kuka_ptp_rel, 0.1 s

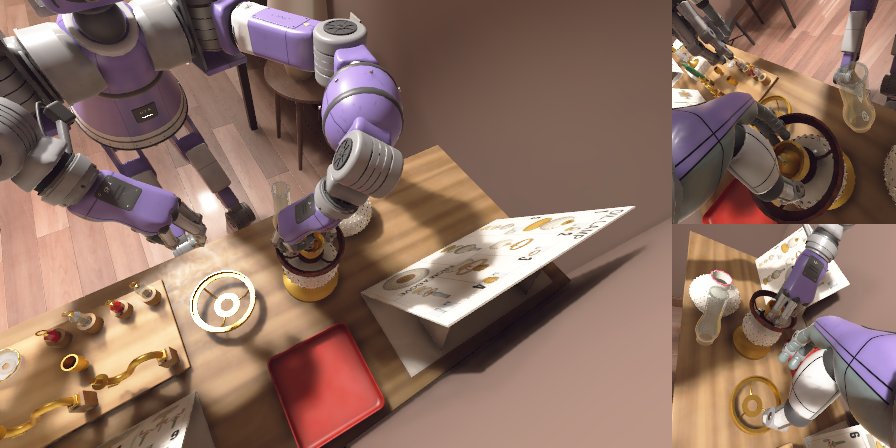R joints 131 56 -75 127 -92 72 -150, 451 -97 232, 0 0 -100, 72 69 0, 60, tips 15 9 124, 24 84 125, 7 84 125, -10 40 66. L joints 130 25 -89 65 121 -91 -81, 566 83 170, 10 14 -99, 53 83 17, 54, tips 15 -12 125, 24 -82 125, 6 -82 126, -10 -40 66. Torso joints 310. Camera 778 -81 672, -36 38 -85, 65 76 7

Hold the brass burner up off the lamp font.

R: PTP_REL {A1 0.35, A2 -0.09, A3 0.20, A4 -0.10, A5 0.31, A6 0.26, A7 0.01}
R: GRIP(60.4)
L: PTP_REL {A1 0.98, A2 -2.96, A3 -1.73, A4 -3.56, A5 0.16, A6 -5.13, A7 -12.28}
SET_torso({t1 -2.4})
